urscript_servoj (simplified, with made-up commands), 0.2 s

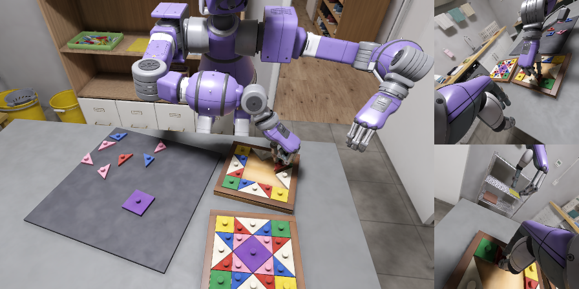R joints 119 1 -93 90 74 -52 23, 451 219 55, 1 0 -100, 34 94 0, 3, tips 15 30 125, 16 54 126, 7 44 67, -10 42 59. L joints 31 82 20 102 104 -79 -29, 446 404 151, 0 0 -100, -76 65 0, 25, tips 15 -27 124, 21 -67 125, 4 -67 125, -12 -67 122. Torso joints 365. Base. Camera 1040 86 638, -74 -8 -67, -11 99 1
right: servoj([2.0856, 0.0235, -1.6263, 1.5626, 1.2959, -0.9072, 0.4085])
right: rq_move(246)
right: set_thumb([0.015, 0.030, 0.125])
right: set_index([0.016, 0.054, 0.126])
right: set_middle([0.007, 0.044, 0.067])
right: set_ring([-0.010, 0.042, 0.059])
left: servoj([0.5479, 1.4286, 0.3439, 1.7881, 1.8159, -1.3702, -0.5012])
left: rq_move(188)
left: set_thumb([0.015, -0.027, 0.124])
left: set_index([0.021, -0.067, 0.125])
left: set_middle([0.004, -0.067, 0.125])
left: set_ring([-0.012, -0.067, 0.122])
set_torso([0.365])
set_base([0.000, 0.000, 0.0000])

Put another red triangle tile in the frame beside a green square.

right: servoj([2.0747, 0.0252, -1.6306, 1.5652, 1.2672, -0.8981, 0.4478])
right: rq_move(255)
right: set_thumb([0.017, 0.040, 0.122])
right: set_index([0.016, 0.051, 0.124])
left: rq_move(190)
left: set_middle([0.004, -0.066, 0.125])
set_base([0.000, 0.000, -0.0001])
